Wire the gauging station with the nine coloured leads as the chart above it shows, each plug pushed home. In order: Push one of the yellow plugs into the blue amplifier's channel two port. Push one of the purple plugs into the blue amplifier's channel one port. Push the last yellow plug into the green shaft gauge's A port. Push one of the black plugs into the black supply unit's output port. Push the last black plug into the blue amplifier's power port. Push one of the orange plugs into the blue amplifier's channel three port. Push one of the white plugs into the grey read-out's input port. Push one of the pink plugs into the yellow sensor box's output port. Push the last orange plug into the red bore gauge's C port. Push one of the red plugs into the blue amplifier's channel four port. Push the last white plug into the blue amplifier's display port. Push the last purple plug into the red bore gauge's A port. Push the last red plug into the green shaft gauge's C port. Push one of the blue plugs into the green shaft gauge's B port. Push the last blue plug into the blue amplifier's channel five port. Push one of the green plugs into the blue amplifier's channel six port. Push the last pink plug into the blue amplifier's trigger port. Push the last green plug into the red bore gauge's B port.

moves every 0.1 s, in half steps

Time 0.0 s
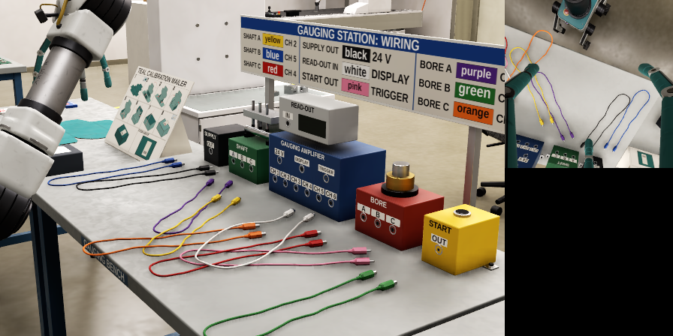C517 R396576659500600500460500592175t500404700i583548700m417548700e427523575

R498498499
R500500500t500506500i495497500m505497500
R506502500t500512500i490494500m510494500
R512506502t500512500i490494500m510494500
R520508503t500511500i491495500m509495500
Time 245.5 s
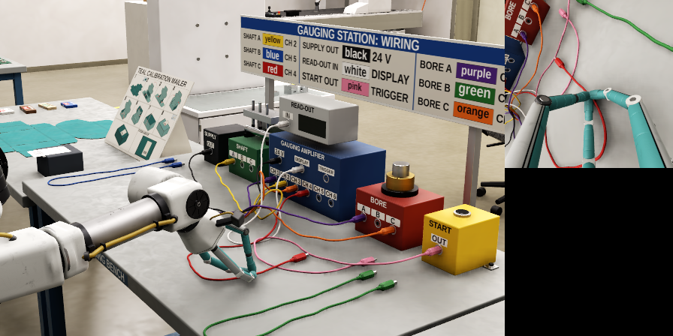C517 R495648568551571549449571451000t500498700i505503700m495503700e401602464

R497496501t500494498i501501497m499501497
Rt500478499i516509499m484509499
Rt500476500i519512500m481512500
Ri517510501m483510501
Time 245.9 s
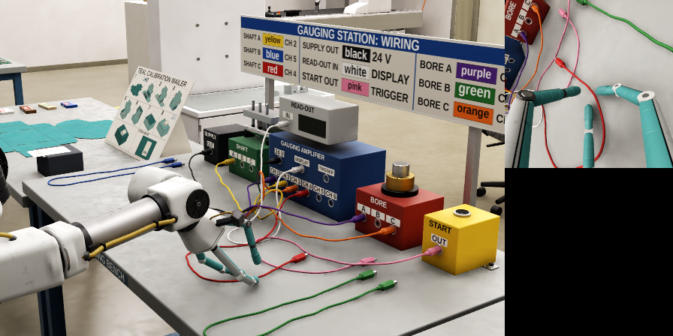C517 R495648568551571549449571451036t500475699i521512699m479512699e401602464

Ri507504500m493504500
hold
Ri501501501m499501501
R497494501
R497488501i501502501m499502501
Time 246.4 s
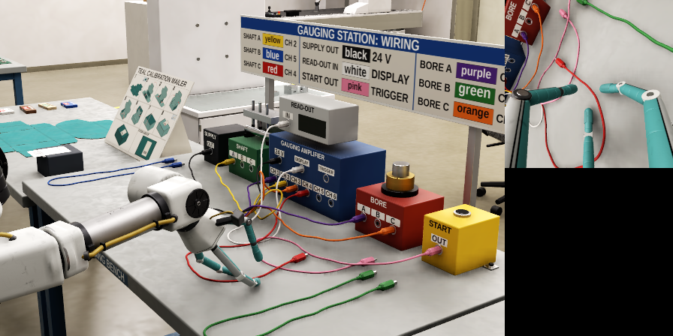C517 R495648568551571549449571451043t500472699i524513699m476513699e401602464

R497478501
R497466501i500501500m500501500
R497468503i500499500m500499500
hold
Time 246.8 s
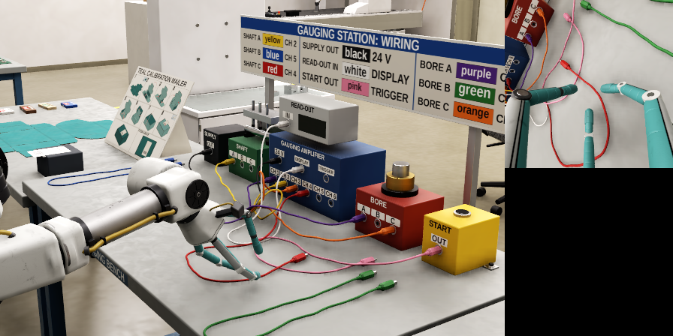C517 R495644567551571549449571451044t500472699i525515700m475515700e402601464

hold
R497496501
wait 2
R511490512497500501500
R525484525497500503500
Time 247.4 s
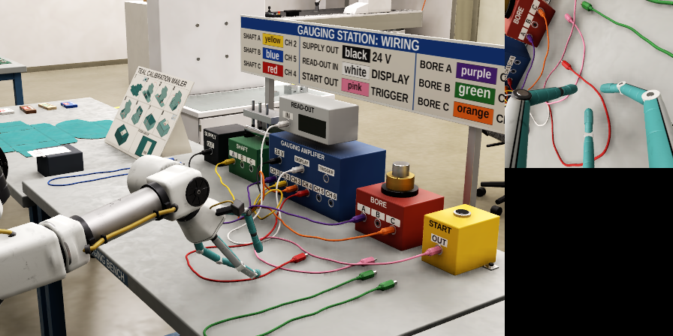C517 R495643568551571549449570451044t500472699i525514700m475514700e402601464

R542480539494498506500
R554484547491500509500
R560486554490500511500
R563488559488500511500e606464556
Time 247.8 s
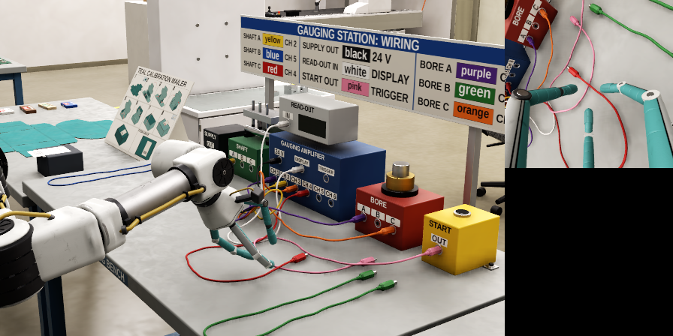C517 R502641573548574546446567448044t500472699i525514700m475514700e417597470

R561490556488500511500e596464559
R554488552489500509500
R542492539491500508500
R528494528494500506500
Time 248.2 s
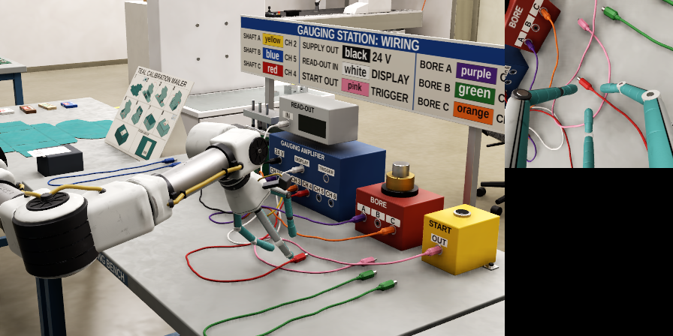C517 R512640582542581541442559444044t500472699i525514700m475514700e431592480

R514494515
R504494508497500501500
hold
hold
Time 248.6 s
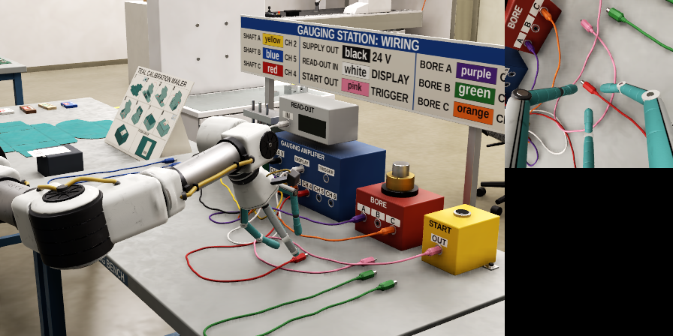C517 R514640584541582540441557443044t500472699i525514700m475514700e434591482

hold
R506514508500502500500t500505500i495497500m505498500
R514530515
R520542521499504502500t500505500i495497500m505498500
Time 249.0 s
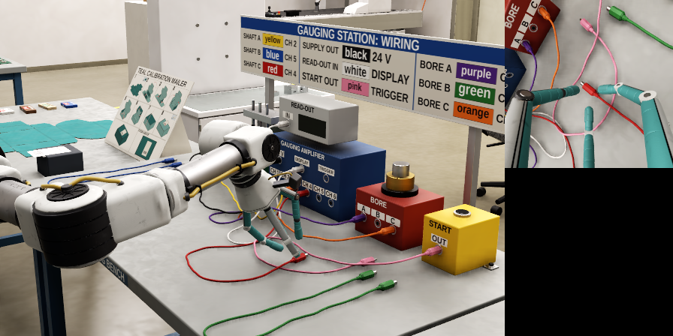C517 R516643585541582539441557443034t500476699i520511700m480512700e435591483

R520544521t500505500i495497500m505497500
R514538515i495497500
R505532510t500505500i495497500m505497500
R501520504t500504500i495497500m505497500
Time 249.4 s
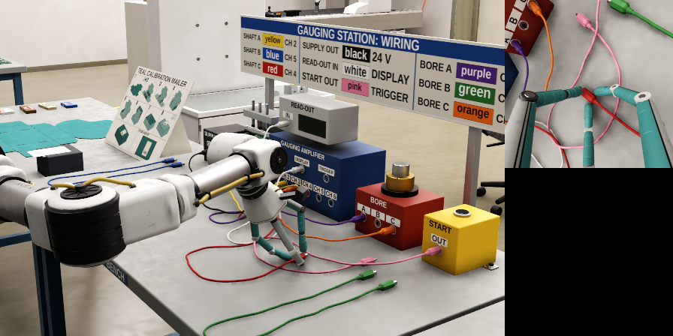C517 R518649588541582539440557444021t500482699i514507700m485507699e438592486

R497514501t500504500i495498500m504498500
Rt500504500i495499500m504499500
Rt500501500i498502500m501502500
R499510502t500506498i493499498m507499498
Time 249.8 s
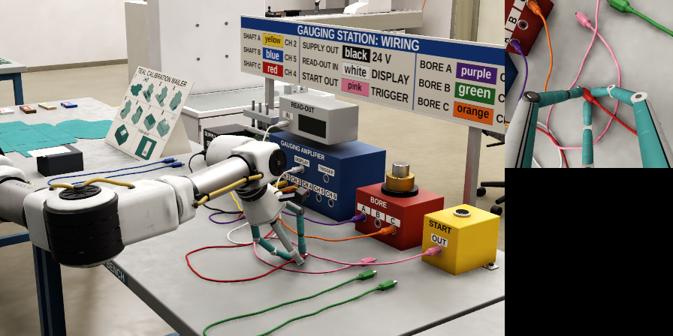C517 R518649588541582539440557444015t500484700i512504699m488505699e438592486

Rt500507497i491498497m509498497
hold
R498506499m508498498
R498498499i492498498
R498488499
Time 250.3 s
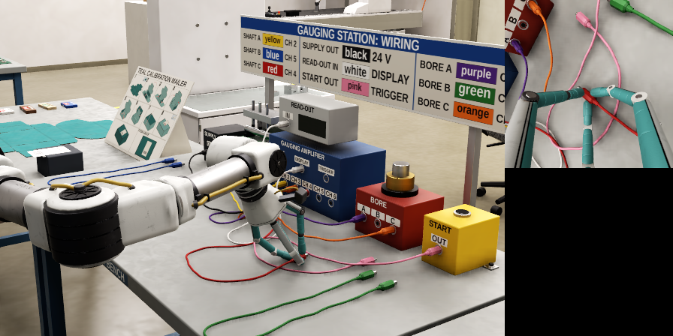C517 R519649588542582539440557444013t500485698i511504699m488504698e438592486

R498472499
R497454501t500505499i491497497m509497497
R496444501i489496496m511496496
R495444503t500503500i487495495m513495496e501484503
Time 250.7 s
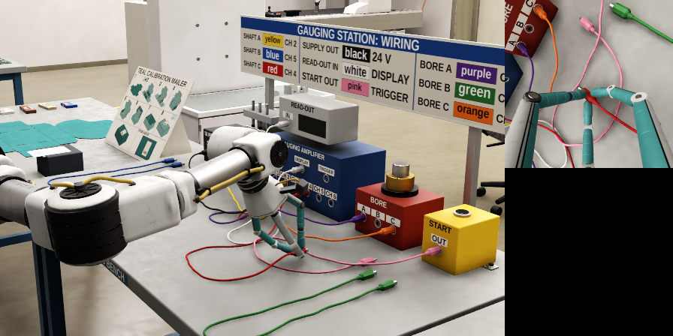C517 R519646588541583539440557444011t500489697i511504699m488505699e439591486

R496462501t500504499i485495494m515494495e498486499
Rt500505498i484495493m516494494
R497490501t500506498i482494493m517494493
Rt500506498i481494493m518494493
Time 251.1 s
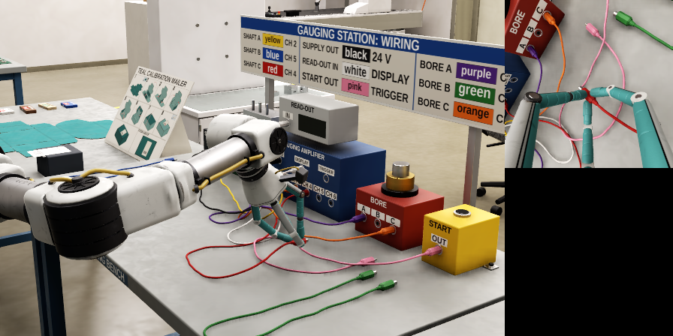C517 R518640588541583539440556444009t500490697i510503698m489504699e438589486

Rm519494493
Ri481495493
R491490509t500508497i476493490m523492490
R479480520501502498500t500509497i475492489m525491489
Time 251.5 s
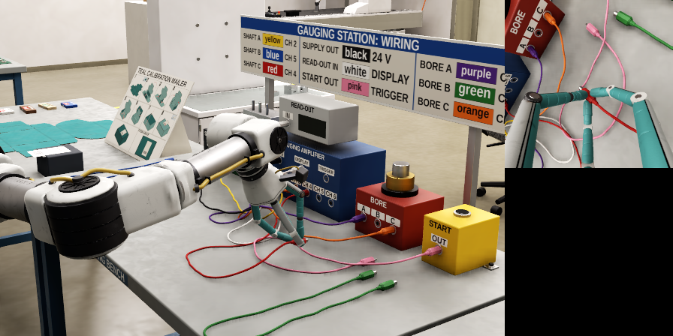C517 R518640588541583539440556444008t500491697i510503698m489504698e439589487

R461464540501504496500t500509497i474492489m526491489
R444452559502504494500i473492488
R429446580504506495500m527491488
R418448595504506495500
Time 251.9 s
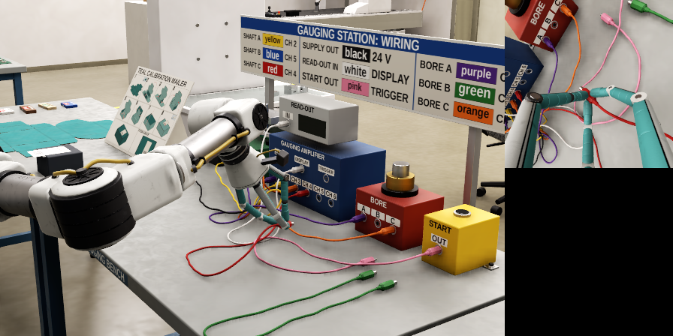C517 R510633597544581539440559446007t500492696i510503698m489504698e440586489

R412452608504506495500t500507498i472492488e538460551
R407460615i472493488m527492488e544454563
R405468620503504497500e547450573
R406474623503506497500i472494489e553452589
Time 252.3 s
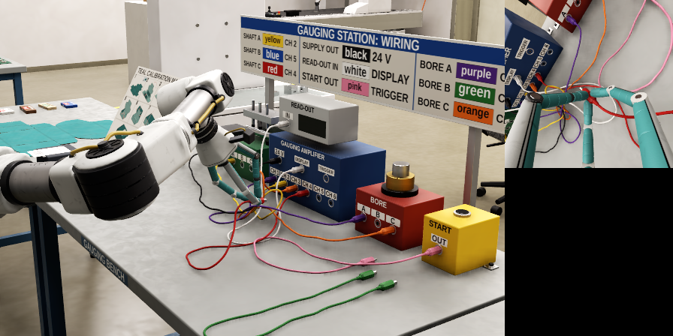C517 R496626616547579539440561449007t500493697i510504698m489504698e447579499

R410478626504506495500i473494489m527493489e553448602
R413482627504506495500t500506498e550448616
R419488631504504495500m526493489e547448625
R422494632504504495500i472495489
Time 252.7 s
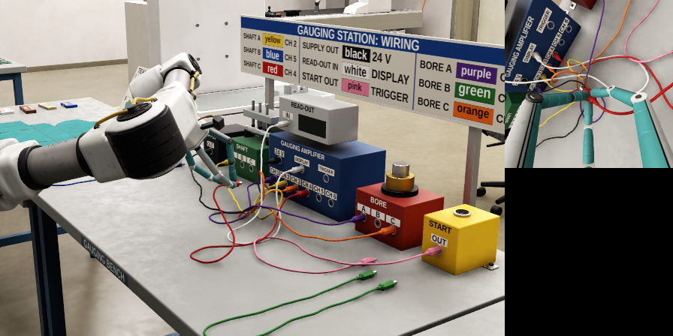C517 R483624636551577539440564452007t500493697i510504699m490505698e456569517

R429500637504506495500t500505499m527493489
R435506639504506495500
R440510642504506495500t500504499e520472661
R448516645504504493500i472495488m527493488e510480661
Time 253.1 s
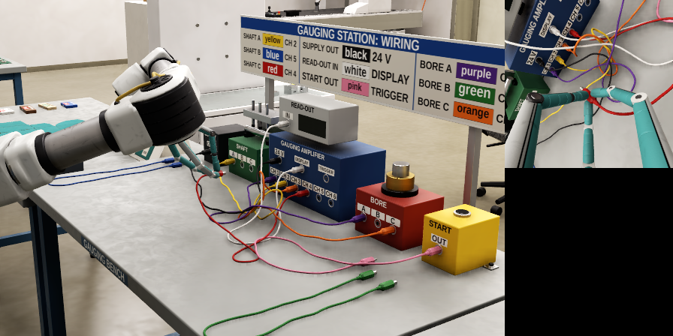C517 R473625658554575538440566455007t500493697i510504699m490505698e461563544

R456520646504504493500e500486658
R467526645506506494500
R479532645t500503499
R492538645506506496500i471495488m528494488
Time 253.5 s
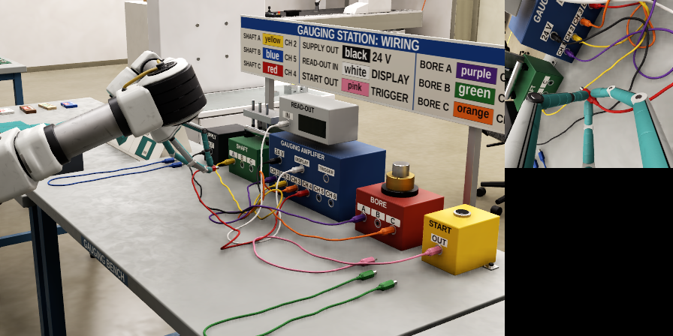C517 R468628679557573538440569458007t500493697i510504699m490505698e460562570

R510544642504504495500
R525546641504506493500
R538542626504504493500t500502499e475542606
R551536606506504494500i471496488
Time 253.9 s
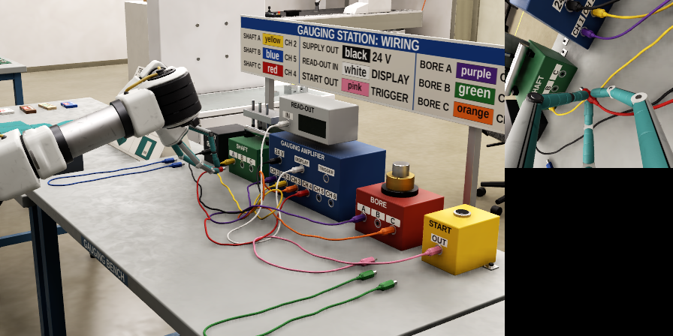C517 R472637704560570537441571462007t500493697i510504699m490505698e456568592

R557526576506504494500
R554516552t500502500
R542508531504504495500
R527504520m529494488
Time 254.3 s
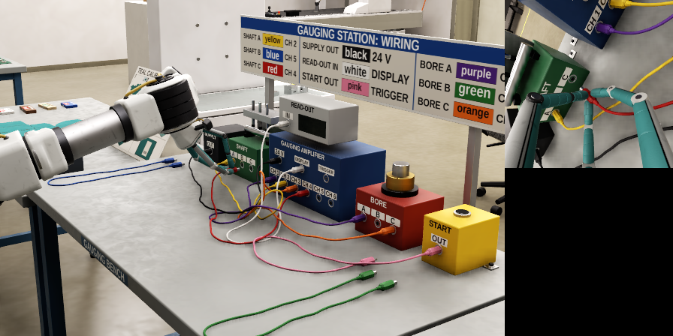C517 R481640713563568538442573465008t500492697i510504699m490505698e454573599

R515500511
hold
hold
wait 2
R501500503501502498500
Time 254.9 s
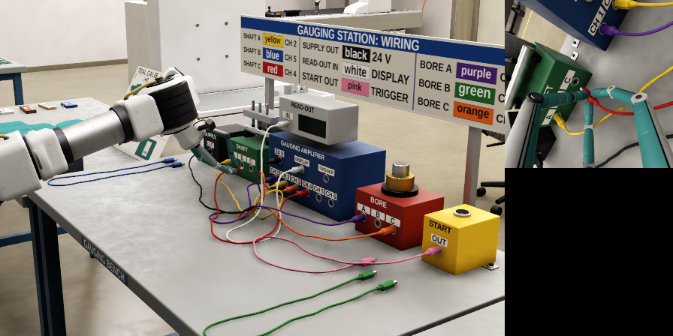C517 R483640714563567538442574465008t500492697i510504699m490506698e454574600

R504500506501502496500
R510500508501504496500
R511500510501504496500
R520502517
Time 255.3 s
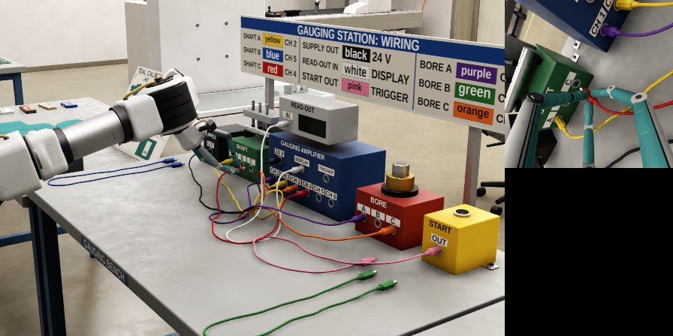C517 R484640714565566537443575467008t500492697i510504699m490506698e453574601

R525506521
R523506520501500498500
R514506515
R507500511
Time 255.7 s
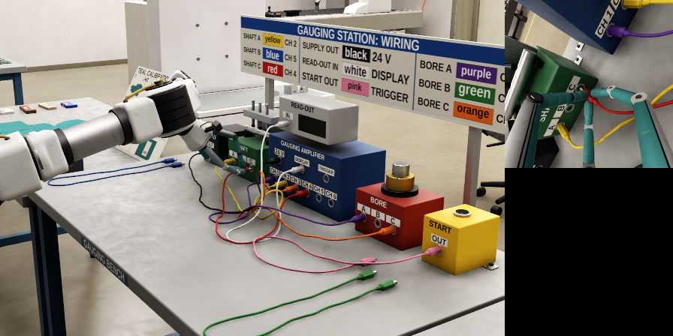C517 R488641717566566537443576467008t500492697i510504699m490506698e453576604

R504498506
R507496504
R509496505
hold
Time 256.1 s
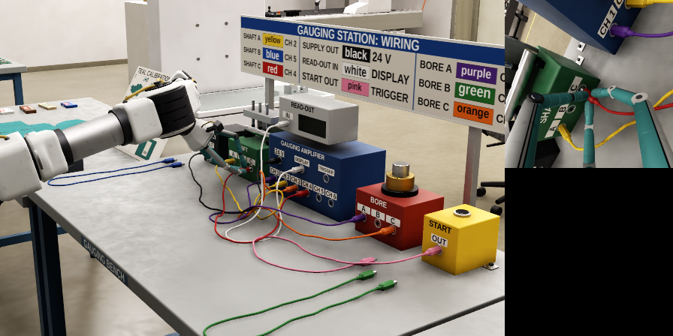C517 R489641718566565537443576467008t500493697i511505699m490507698e452576604

hold
hold
hold
hold
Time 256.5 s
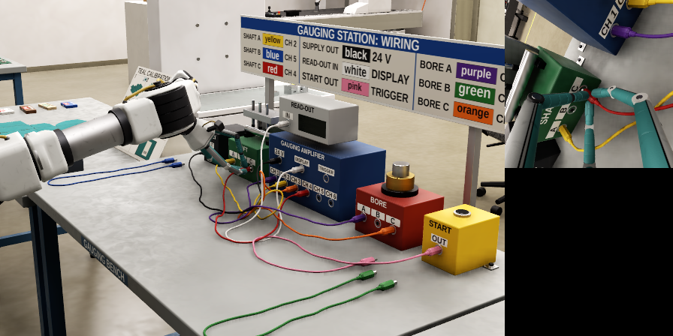C517 R489641718566565537443576467008t500494697i511506699m490507698e452576604

Rt500507497i458487478m540485478
R503498503t500509497i456486477m542483477
R507498504t500508497i456487477m541484477
R509496505i459489480m539486480
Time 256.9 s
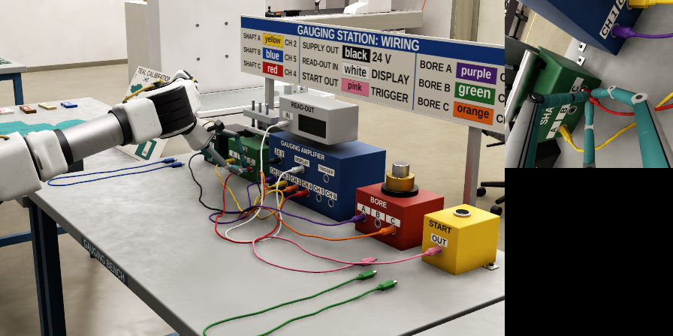C517 R489641718566565537443576467006t500495696i510505699m490507698e452577604

R515496507t500507498
R518496508t500506498i459489479m539486479
R522496509
R523498512t500504499i458489479
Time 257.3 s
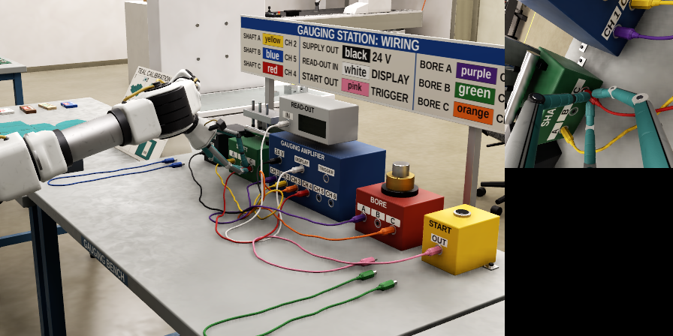C517 R490641719566566537443575467006t500496696i510507698m490508698e452577605

R518498508
R506500502t500503499i458489479
R501500498t500516492i466480482m532479483
R499500497
